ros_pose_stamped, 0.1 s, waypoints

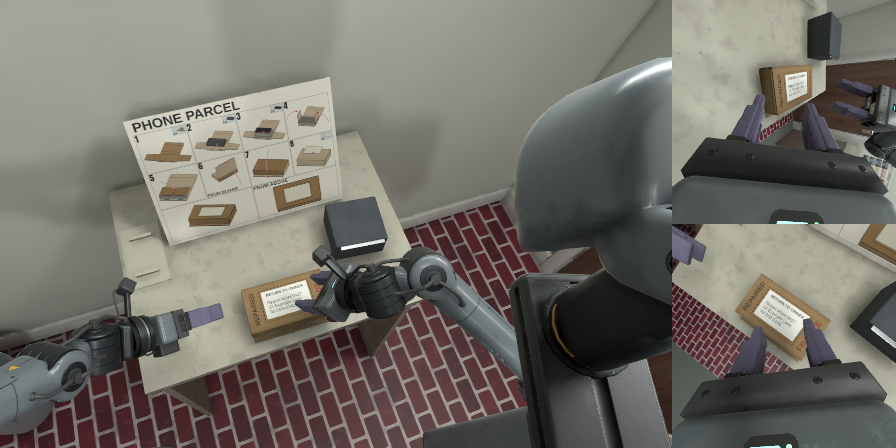R 392 133 934, 25 51 -82, 90 -44 0, 50. L 349 330 915, 45 -68 -58, -6 -67 74, 50. Base. Camera 94 154 1826, 45 -7 -89, 0 -100 8
right_pose: {position: {x: 0.3924, y: 0.1331, z: 0.9336}, orientation: {x: -0.811, y: -0.503, z: -0.254, w: 0.158}}
right_gripper: {position: 0.0502}
left_pose: {position: {x: 0.3489, y: 0.3298, z: 0.9154}, orientation: {x: 0.886, y: 0.067, z: 0.225, w: 0.401}}
left_gripper: {position: 0.0504}
base: {forward: 0.0000, left: 0.0000, turn_left: 0.000}

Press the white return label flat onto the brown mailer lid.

finished: true
